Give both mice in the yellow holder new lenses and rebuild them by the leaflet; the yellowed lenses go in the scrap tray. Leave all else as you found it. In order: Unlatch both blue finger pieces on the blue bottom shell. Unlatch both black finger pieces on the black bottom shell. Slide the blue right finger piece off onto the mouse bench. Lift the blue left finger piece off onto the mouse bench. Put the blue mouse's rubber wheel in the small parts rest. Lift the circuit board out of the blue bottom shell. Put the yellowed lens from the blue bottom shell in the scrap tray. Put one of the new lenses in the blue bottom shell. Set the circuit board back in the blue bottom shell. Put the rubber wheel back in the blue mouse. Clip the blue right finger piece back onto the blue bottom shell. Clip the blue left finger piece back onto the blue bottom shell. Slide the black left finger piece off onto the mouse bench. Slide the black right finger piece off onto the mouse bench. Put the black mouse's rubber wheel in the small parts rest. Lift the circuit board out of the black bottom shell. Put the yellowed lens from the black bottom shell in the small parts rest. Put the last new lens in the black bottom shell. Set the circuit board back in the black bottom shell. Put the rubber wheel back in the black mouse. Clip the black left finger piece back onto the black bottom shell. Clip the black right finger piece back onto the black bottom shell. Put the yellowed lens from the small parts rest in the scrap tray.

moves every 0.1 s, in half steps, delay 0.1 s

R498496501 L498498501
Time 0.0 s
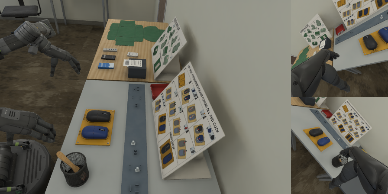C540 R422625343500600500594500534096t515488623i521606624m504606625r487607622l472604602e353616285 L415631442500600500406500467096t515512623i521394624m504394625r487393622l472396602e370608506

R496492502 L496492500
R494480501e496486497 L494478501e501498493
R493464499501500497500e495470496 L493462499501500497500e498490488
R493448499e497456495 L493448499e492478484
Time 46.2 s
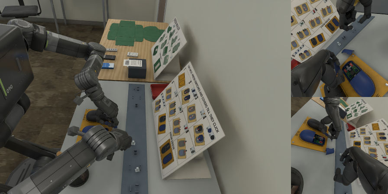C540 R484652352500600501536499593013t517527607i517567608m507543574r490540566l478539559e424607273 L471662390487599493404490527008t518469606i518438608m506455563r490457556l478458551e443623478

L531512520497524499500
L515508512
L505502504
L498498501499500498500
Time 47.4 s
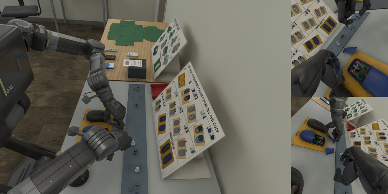C540 R484652352500600501536499593013t517527607i517567608m507543574r490540566l478539559e424607273 L477667393487599494409491541008t518469607i518438608m506455563r490457556l478458550e441622484

hold
hold
Rt501497504i499504506
Rt501488513i498515514
Rt501476517i498529515
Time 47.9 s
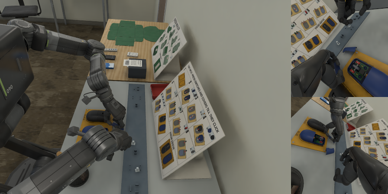C540 R484652352500600501536499593017t517525610i516570613m507543574r490540566l478539559e424607273 L477667393487599494409491541008t518469607i518438608m506455563r490457556l478458550e441622484

Rt499472512i500531508
Rt499474503
Rt498485499i501508499
Rt498492498i500502499
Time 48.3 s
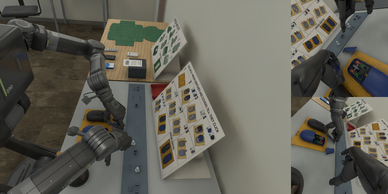C540 R484652352500600501535499593066t517493624i516605624m507543574r490540566l478539559e424607273 L477667393487599494409491541008t518469607i518438608m506455563r490457556l478458550e441622484

hold
hold
hold
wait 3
Rt500512502i500495501 Lt500498499i500503498
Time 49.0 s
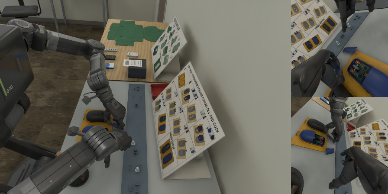C540 R484652352500600501535499593070t515488623i516602625m507543574r490540566l478539559e424607273 L477667393487599494409491541008t518469607i518438608m506455563r490457556l478458550e441622484

Rt500517502i500489501 Lt500500501i500501500
Rt500516501 Lt500501500i500499500
Rt500512500i500495498 Lt500502500i500498500
Rt500512500i500494499 Lt500503499i500496500m500500501
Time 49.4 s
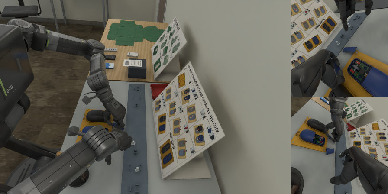C540 R484652352500600501535499593049t515503625i516591627m507543574r490540566l478539559e424607273 L477667393487599494409491541008t518469607i518438608m506455563r490457556l478458550e441622484

Rt500514500i500491499 Lt500503500i500495500m500501505r500501502l500501501
Rt500512500i500488500 Lm500501506r500502506l501502505
Rt500509500i500488500 Li499498500m500500506r500502504l501503505
Rt500508500i500488500 Li499500500m500500506r500501506l501501506
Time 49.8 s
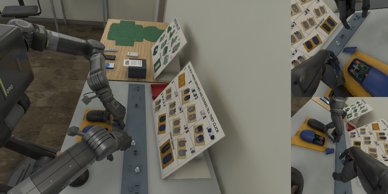C540 R484652352500600501535499593026t515520625i516579625m507543574r490540566l478539559e424607273 L477667393487599494409491541014t518473607i518433608m506456568r490459560l478460554e441622484

Rt500508500i500488500 Lm500501505r500501505
Rt500509500i500489500 Ll500500503
Rt501508498i501491498r500500499 Lr500500502
Rt500501500i500499500 Lm500500501r500500501l500500501
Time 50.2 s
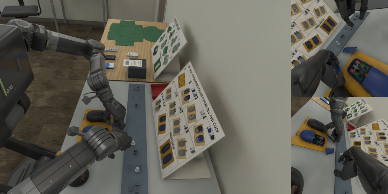C540 R484652352500600501536499593012t515528625i516566626m507543574r490540566l478539559e424607273 L477667393487599494409491541013t518473607i517433608m506456573r490460565l479461558e441622484

Rt500502499i500497499
Rt501514495i502485495m500500498r500501498l501500499
Rt499500500i499500500m500500501r500500501l500500501
Rt500504499i500498499m499500500r500501500l501500500
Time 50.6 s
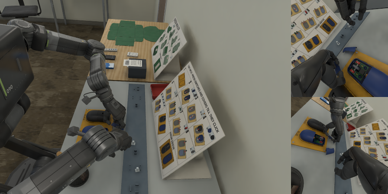C540 R484652352500600501536499593000t516539622i517554622m507543573r490540565l479539559e424607273 L477667393487599494409491541013t518473607i517433608m506457574r490460566l478461559e441622484

Rt501513496i501490496m500500498r500500498l500500498
Rt500498501i500502501m499500500r499500500l500499500
Rt501505499i501496499m500500499r500500499l500500499
Rt499491503i498508503m500500502r500500502l500500502
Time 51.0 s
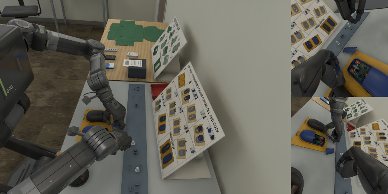C540 R484652352500600501536499593000t516540622i517555623m506543573r490540565l479539558e424607273 L477667393487599494409491541013t518473607i517433608m506457574r490460566l478461559e441622484

hold
R492498511500496500500t499492502 L499496503
R483500527502490499500 L499490503
R471504549502484499500i500501500 L499480503
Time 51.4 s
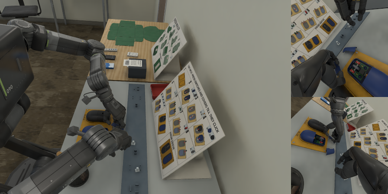C540 R484652353500600501534499594004t515533624i515561625m506544574r490540566l478539560e424607273 L477667394487599494409491541013t518473607i517433608m506457574r490460566l478461559e441622484

R462508570502478499500 L496474502
R454510581504474500500 L499474507500506500500
R450508585504472500500 L500480518501512497500
R450508585504472500500 L506482533500520496500
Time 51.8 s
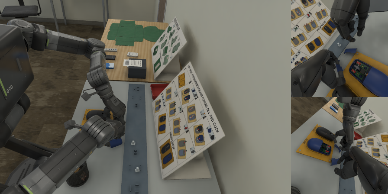C540 R476654366500600503519497598005t515532624i516561625m506544574r490540566l478539560e428610277 L477663394487599495410491543013t518473607i517433608m506457574r490460566l478461559e442620484

R451508587504472498500e536516542 L506482546499528494500
R458510574504474498500e531514538 L509480556499534494500
R468512555504480498500e523514531 L508480559501538493500
R481512533503490501500e512512519 L509480556501538493500
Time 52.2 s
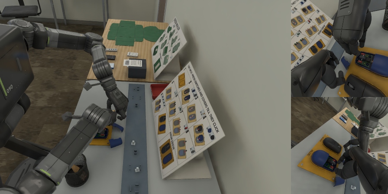C540 R467656382500600505501495600005t515532624i516561625m506544574r490540566l478539560e435613285 L478660404491600497420494560013t518473607i517433608m506457574r490460566l478461559e438616493

R490506515503496501500 L511480555499536494500
L509480556499536494500
L509480556501538493500
L509478556501538493500
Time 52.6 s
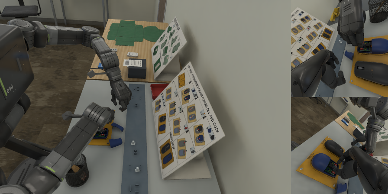C540 R466658385500600507498493600005t515532624i516561625m506544574r490540566l478539560e436615287 L481656415495600499438498578013t518473607i517433608m506457574r490460566l478461559e432611503

L509480556501536493500
L507482548499530494500
L505486536500522496500
L503490519501514497500
